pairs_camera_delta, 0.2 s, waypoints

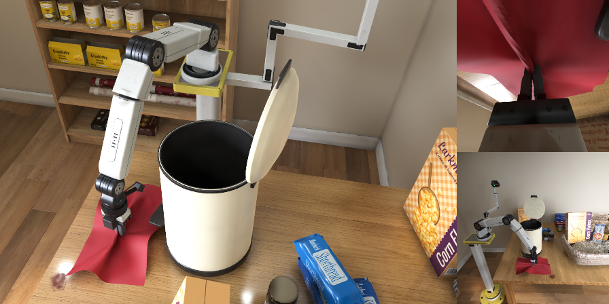R -311 224 1199, -4 74 67, 91 30 -28, 3. Camera 1014, 4 -74 -68

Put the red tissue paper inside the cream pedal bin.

position x=-2 y=-21 z=-27 rotation rx=+0.3 ry=+0.0 rz=+0.1 grip=+3
